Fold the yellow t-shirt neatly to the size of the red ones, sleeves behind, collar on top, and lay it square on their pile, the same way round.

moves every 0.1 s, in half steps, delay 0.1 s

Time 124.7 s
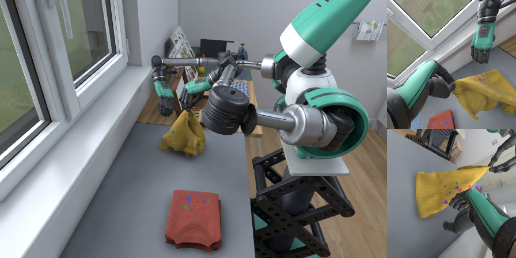C534 R473651516481597484567501425046t515516624i522577625m504577625r488578622l472580609e544601544 L500618470480598502598520496000t515455621i516441626m505443626r488450622l472448609e524575383

R521500512504484495500 L481460440
R520500508504482495500 L482472439
R522500504505482497500 L484484438e522498436
R523502498505482497500 L485496440e524500437
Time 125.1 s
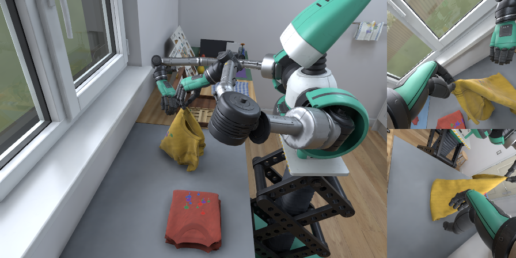C534 R477651518485598484574500433046t515516624i522577625m504577625r488578622l472580609e544601544 L496612459479598502598521495000t515455621i516441626m505443626r488450622l472448609e527574369

R524504493505482494500 L484506438
R525506490505480494500 L483512437499500498500
R527512486507480495500 L484518435
R527514486507482495500e505500507 L484520435499500496500
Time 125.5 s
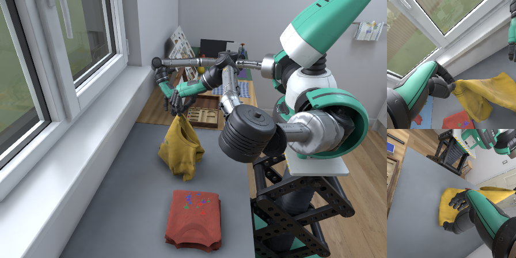C534 R482652516490599487583500444046t515516624i522577625m504577625r488578622l472580609e545602544 L493614446480598502598520495000t515455621i516441626m505443626r488450622l472448609e533577357

R526514485507484495500e502498503 L485522440
R524512486505484497500 L487524443501500497500
R524512486505484497500 L490526446499500498500
R524514486505486497500 L490530451498500497500
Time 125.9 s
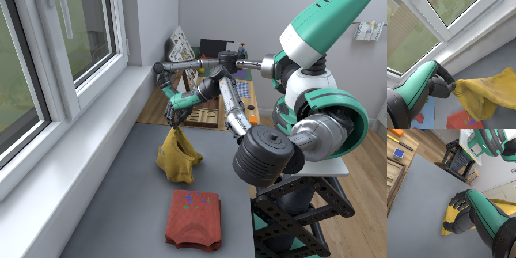C534 R487655513494599490589500454046t515516624i522577625m504577625r488578622l472580609e545602545 L490619434482598502598518495000t515455621i516441626m505443626r488450622l472448609e540582346

R521514485506486498500 L491532455
R520514486506486498500 L493534459501500497500
R518512487506488498500 L494538463
R517512486505490497500 L494542463
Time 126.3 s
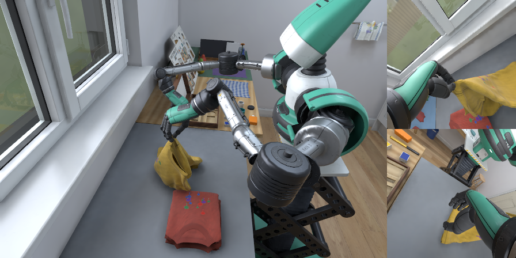C534 R492658511497600494593501463046t515516624i522577625m504577625r488578622l472580609e545603545 L488626425484599502599516494000t515455621i516441626m505443626r488450622l472448609e546586340

R517512486505490497500 L493544466499500498500e526512477
R517512486506490498500 L496544469
R515512487504490499500 L496542473
R514512488503492498500 L497542475502500499500
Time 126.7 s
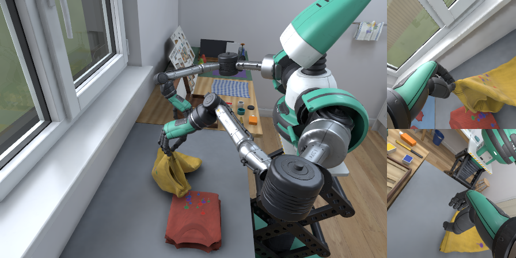C534 R495661508498600498595501470046t515516624i522577625m504577625r488578622l472580609e545604544 L487635418485599501599515494000t515455621i516441626m505443626r488450622l472448609e551589336

R511510488503492498500 L497538478
R509510489504494499500 L496536481
R507508493503494501500 L498526487499498498500
L500514493
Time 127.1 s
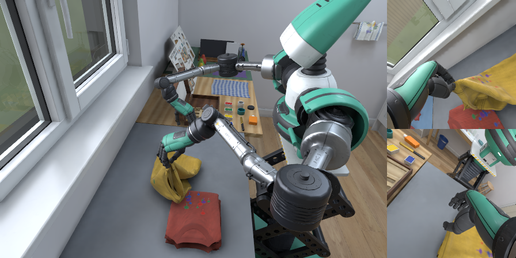C534 R497663506499600500597501475046t515516624i522577625m504577625r488578622l472580609e545605543 L486643414486599502599514494000t515455621i516441626m505443626r488450622l472448609e554592334

L500502500500500500500
hold
R502498499 L500498500
hold
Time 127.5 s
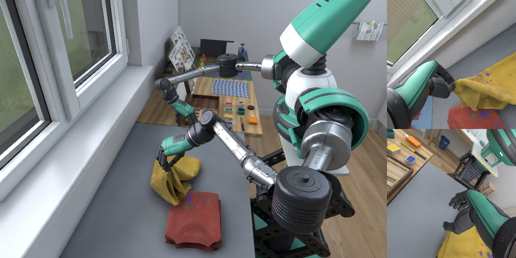C534 R497663506499600500597501476046t515516624i522577625m504577625r488578622l472580609e545605543 L486644414486599502599514495000t515455621i516441626m505443626r488450622l472448609e554592334

hold
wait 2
L504484509
L508468522499500503500
L510454532
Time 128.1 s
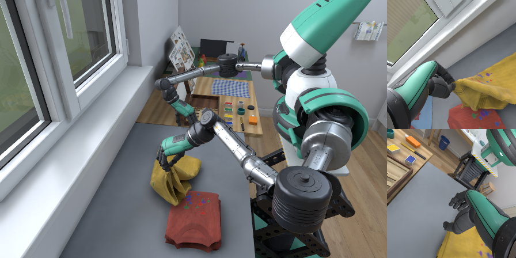C534 R498663505499600500597501476046t515516624i522577625m504577625r488578622l472580609e545605544 L487642415486599502599514495000t515455621i516441626m505443626r488450622l472448609e553591334

L512450535499500503500
L513446540499500503500e472474522
L515444543501500504500
L517440546501500504500
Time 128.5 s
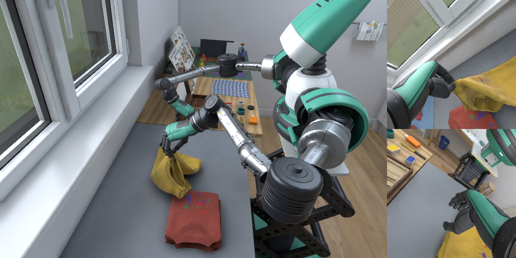C534 R498663505499600500597501476046t515516624i522577625m504577625r488578622l472580609e545605544 L489631422483599502598517495000t515455621i516441626m505443626r488450622l472448609e547587339

L520436550501500504500
L520436554501500504500
L522436556501500504500
L525434561501500504500e463456552
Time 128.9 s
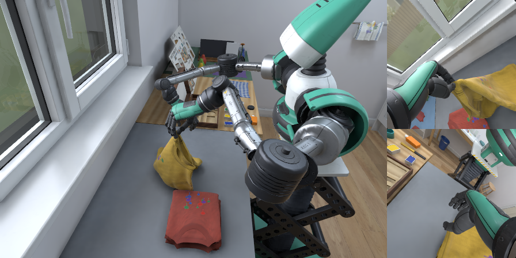C534 R498663505499600500597501476046t515516624i522577625m504577625r488578622l472580609e545605544 L493619433480598502598520495000t515455621i516441626m505443626r488450622l472448609e540581347

L527432564500500507500
L531434566500502507500
L531436566502502506500
L530442564501500504500
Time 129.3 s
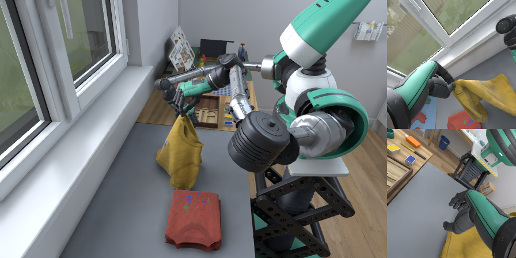C534 R498663505499600500597501476046t515516624i522577625m504577625r488578622l472580609e545605544 L499605446476597503597524494000t515455621i516441626m505443626r488450622l472448609e533572359

L528448561501500504500e482456566
L526456555501500504500
L523462550501500504500
L522468546
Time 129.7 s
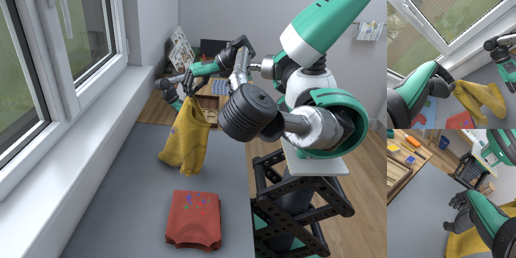C534 R498663506499600500597501476046t515516624i522577625m504577625r488578622l472580609e545605543 L504595458473596503596527495000t515455621i516441626m505443626r488450622l472448609e530564372

L520470542499500503500
L516474537e506466540
L516478533502500503500e514458531
L513482530e513466525
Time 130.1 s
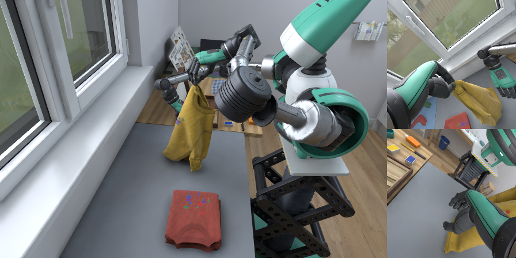C534 R498663505499600500597501476046t515516624i522577625m504577625r488578622l472580609e545605544 L508589466471596503596529495000t515455621i516441626m505443626r488450622l472448609e531558380

L513484525501500502500
L510490522
L507492517501500502500
L505496511
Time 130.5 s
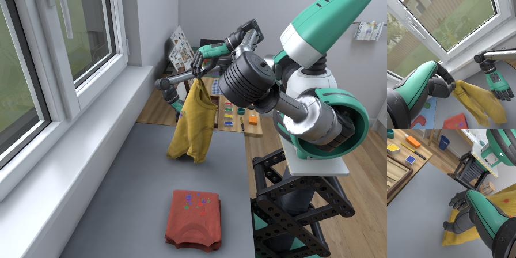C534 R498663505499600500597501476046t515516624i522577625m504577625r488578622l472580609e545605544 L510587472470595503595530495000t515455621i516441626m505443626r488450622l472448609e531555385

hold
hold
hold
hold
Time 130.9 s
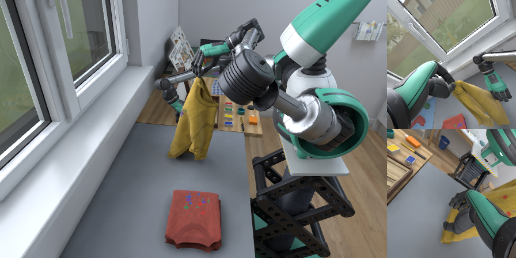C534 R498663505499600500597501476046t515516624i522577625m504577625r488578622l472580609e545605544 L510586472470595504595531495000t515455621i516441626m505443626r488450622l472448609e531555386

hold
hold
hold
hold
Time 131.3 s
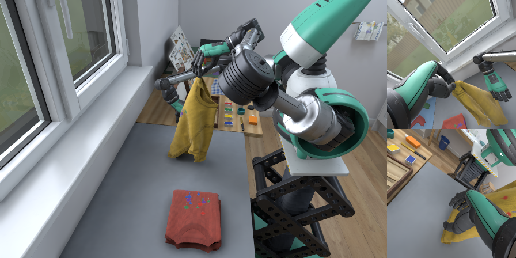C534 R498663505499600500597501476046t515516624i522577625m504577625r488578622l472580609e545605544 L510586472470595504595531495000t515455621i516441626m505443626r488450622l472448609e531555386

hold
hold
hold
hold
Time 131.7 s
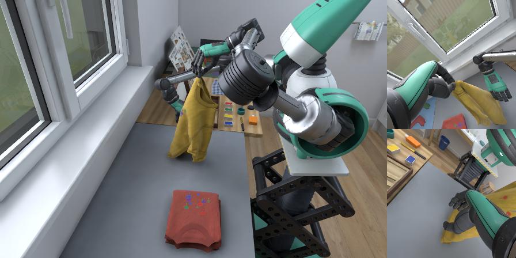C534 R498663505499600500597501476046t515516624i522577625m504577625r488578622l472580609e545605544 L510587472470595504595531495000t515455621i516441626m505443626r488450622l472448609e531555386

hold
hold
hold
hold
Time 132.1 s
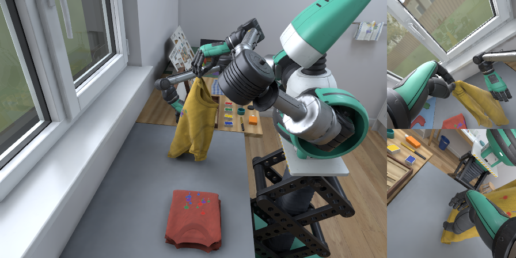C534 R498663505499600500597501476046t515516624i522577625m504577625r488578622l472580609e545605544 L510587472470595504595531495000t515455621i516441626m505443626r488450622l472448609e531555386

hold
hold
hold
hold
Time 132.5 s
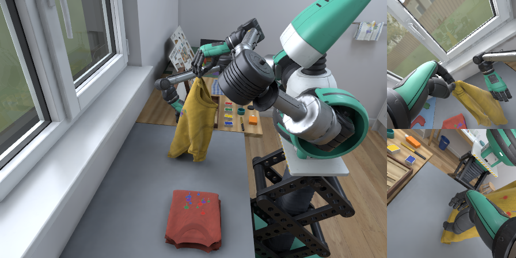C534 R498663505499600500597501476046t515516624i522577625m504577625r488578622l472580609e545605544 L510587472470595504595531495000t515455621i516441626m505443626r488450622l472448609e531555386

hold
hold
hold
hold
hold
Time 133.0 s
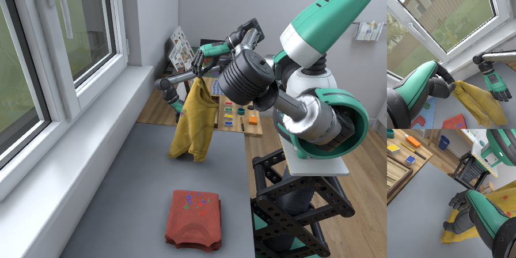C534 R498663505499600500597501476046t515516624i522577625m504577625r488578622l472580609e545605544 L510587472470595504595531495000t515455621i516441626m505443626r488450622l472448609e531555386

hold
L504492502498500501500
L505484504
L507478507499500503500e511482505
L510476508501500504500e516474506
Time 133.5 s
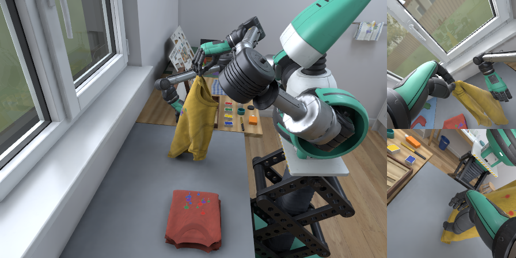C534 R498663505499600500597501476046t515516624i522577625m504577625r488578622l472580609e545605544 L511584473468595503595532495000t515455621i516441626m505443626r488450622l472448609e532553387

L510474508e519472506
L510472508499500503500e518474505
L507478507499502503500e513482505
L506480505
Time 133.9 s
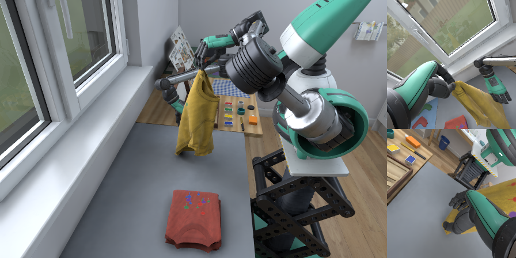C534 R498663505499600500597501476046t515516624i522577625m504577625r488578622l472580609e545605544 L513579475466594503594534495000t515455621i516441626m505443626r488450622l472448609e536548388

L505488504501500502500
hold
hold
hold
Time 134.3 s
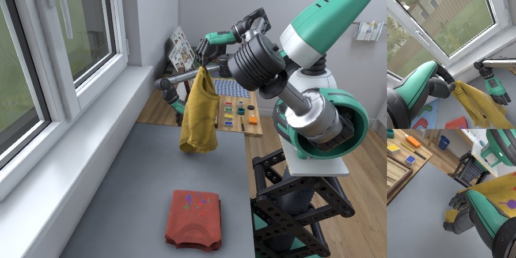C534 R498663505499600500597501476046t515516624i522577625m504577625r488578622l472580609e545605544 L513578475466594504594534495000t515455621i516441626m505443626r488450622l472448609e536547388

hold
hold
hold
L506502498499500498500
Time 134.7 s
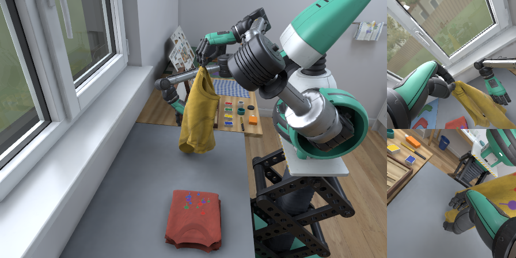C534 R498663505499600500597501476046t515516624i522577625m504577625r488578622l472580609e545605544 L513578475466594504594534495000t515455621i516441626m505443626r488450622l472448609e536547388

L512504496499500496500
L517506496500500493500e504494499
L518504495500500493500e509488496
L520506494499500491500e512486496
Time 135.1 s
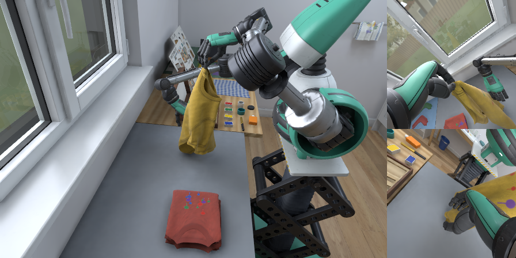C534 R498663505499600500597501476046t515516624i522577625m504577625r488578622l472580609e545605544 L517579474470595503595530495000t515455621i516441626m505443626r488450622l472448609e537546388

L520508494499500491500e511490495
L517508493499500491500e507494495
L516508491499500491500
L516508489499500491500
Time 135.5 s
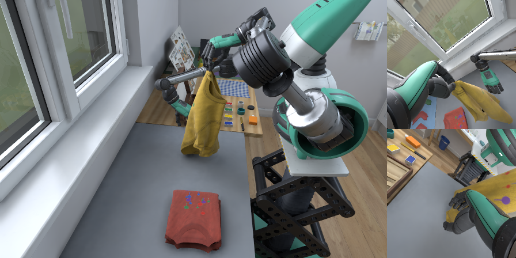C534 R498663505499600500597501476046t515516624i522577625m504577625r488578622l472580609e545605544 L520581473476597502597525494000t515455621i516441626m505443626r488450622l472448609e538545387

L515512487499500491500
R500500500 L511510485499500491500
L509510482499500491500
L507512475500500493500
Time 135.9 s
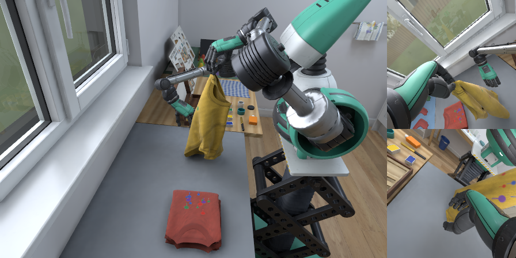C534 R497663506499600500597501476046t515516624i522577625m504577625r488578622l472580609e545605544 L523583470482598502598518494000t515456621i516441626m505443626r488450622l472448609e538546384

L507512468499500496500
L505514462499500496500
L503516459498500494500
L498518458
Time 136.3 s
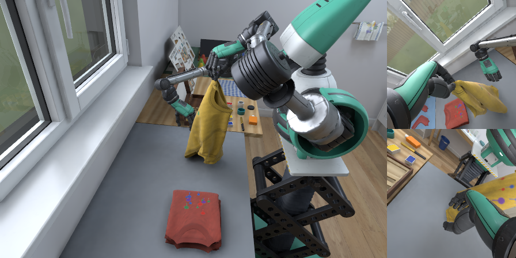C534 R498663505499600500597501476046t515516624i522577625m504577625r488578622l472580609e545605544 L524586463485599501599515494000t515456621i516441626m505443626r488450622l472448609e537549377

L494522456499500496500
L489528452499498496500
L484534448499498496500e506528442
L478538447e508532438
